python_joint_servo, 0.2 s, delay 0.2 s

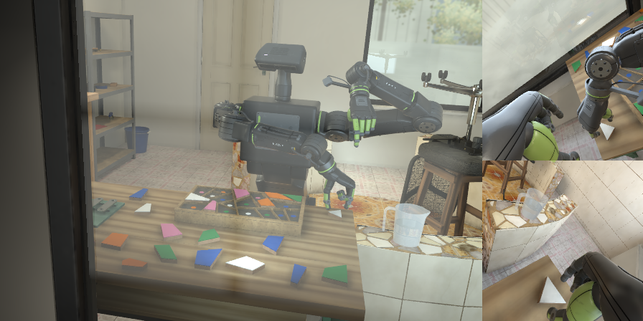R joints 94 -17 -95 58 125 -61 -52, 374 258 39, 0 0 -100, -47 88 0, 29, tips 15 16 125, 15 77 126, 6 44 74, -10 40 66, -21 39 60. L joints 132 72 -80 133 97 -106 70, 324 284 244, 0 1 -100, -98 -21 0, 39, tips 15 -10 124, 14 -84 125, 6 -44 74, -10 -40 66, -22 -39 59. Torso joints 320. Base. Camera 1759 273 559, -93 -23 -28, -25 97 5
right.servo_j([1.648, -0.298, -1.661, 1.006, 2.187, -1.064, -0.907])
right.gripper.move(0.029)
right.move_thumb(0.015, 0.016, 0.125)
right.move_index(0.015, 0.077, 0.126)
right.move_middle(0.006, 0.044, 0.074)
right.move_ring(-0.010, 0.040, 0.066)
right.move_little(-0.021, 0.039, 0.060)
left.servo_j([2.296, 1.265, -1.404, 2.317, 1.697, -1.855, 1.219])
left.gripper.move(0.039)
left.move_thumb(0.015, -0.010, 0.124)
left.move_index(0.014, -0.084, 0.125)
left.move_middle(0.006, -0.044, 0.074)
left.move_ring(-0.010, -0.040, 0.066)
left.move_little(-0.022, -0.039, 0.059)
torso.move(0.320)
base.move(0.000, 0.000, 0.000)

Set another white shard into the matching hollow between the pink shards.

right.servo_j([1.623, -0.291, -1.645, 1.023, 2.147, -1.063, -0.893])
right.gripper.move(0.030)
right.move_middle(0.006, 0.044, 0.073)
left.servo_j([2.301, 1.261, -1.402, 2.309, 1.701, -1.860, 1.217])
torso.move(0.317)
